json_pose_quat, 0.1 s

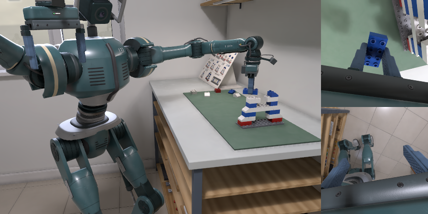R 314 -273 1194, 0 0 -100, 0 -100 0, 110. L 437 540 971, 1 0 -100, 33 -94 0, 31. Base. Camera 920 -541 1266, -67 68 -31, 72 69 -4
{"right": {"position": [0.314, -0.273, 1.194], "rotation": [0.000, -1.000, 0.000, 0.000], "gripper": 0.110}, "left": {"position": [0.437, 0.540, 0.971], "rotation": [0.001, -0.986, -0.168, -0.003], "gripper": 0.031}, "base": [0.000, 0.000, 0.000]}

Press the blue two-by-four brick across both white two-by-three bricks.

{"right": {"position": [0.315, -0.273, 1.194]}, "left": {"position": [0.467, 0.514, 1.005], "rotation": [0.001, -0.961, -0.278, 0.001], "gripper": 0.000}}
